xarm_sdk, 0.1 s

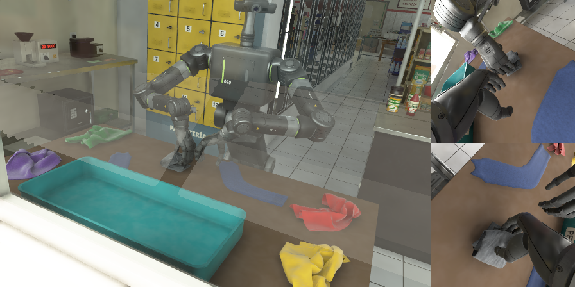R 385 -80 846, -2 -43 -90, 4 90 -43, 34, tips 15 22 124, 21 72 125, 4 70 126, -13 72 123, -28 74 110. L 424 77 894, 0 -5 -100, -3 100 -5, 50, tips 15 -14 124, 21 -79 125, 4 -79 125, -13 -80 122, -28 -82 109. Base. Camera 1517 612 1463, -84 -40 -38, -46 88 9
right.set_servo_cartesian([385.3, -80.4, 845.9, -154.4, -0.1, 177.5])
right.set_gripper_position(297)
right.move_thumb(14.9, 22.4, 124.0)
right.move_index(21.2, 71.8, 125.2)
right.move_middle(4.0, 70.1, 125.9)
right.move_ring(-13.2, 71.9, 122.7)
right.move_little(-28.1, 73.8, 109.8)
left.set_servo_cartesian([423.5, 77.0, 893.6, -176.9, 0.0, -178.0])
left.set_gripper_position(445)
left.move_thumb(14.9, -14.0, 124.4)
left.move_index(20.7, -79.4, 125.0)
left.move_middle(3.8, -79.2, 125.0)
left.move_ring(-12.9, -79.5, 121.8)
left.move_little(-27.6, -81.6, 109.3)
base.move(0.0, 0.0, 0.0)

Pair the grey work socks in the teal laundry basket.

right.set_servo_cartesian([386.2, -80.0, 847.0, -154.4, -0.1, 177.5])
right.set_gripper_position(340)
right.move_thumb(14.9, 20.4, 124.0)
right.move_index(20.8, 73.4, 125.3)
right.move_middle(4.1, 73.2, 124.9)
right.move_ring(-12.7, 72.2, 121.5)
right.move_little(-27.5, 74.3, 109.7)
left.set_servo_cartesian([423.5, 77.0, 893.5, -177.0, 0.0, -178.0])
left.set_gripper_position(444)
left.move_thumb(14.7, -14.0, 124.4)
left.move_index(20.7, -79.4, 124.9)
left.move_middle(3.5, -79.2, 125.1)
left.move_ring(-12.9, -79.6, 121.8)
left.move_little(-27.4, -81.4, 108.9)
base.move(0.0, -0.1, 0.0)
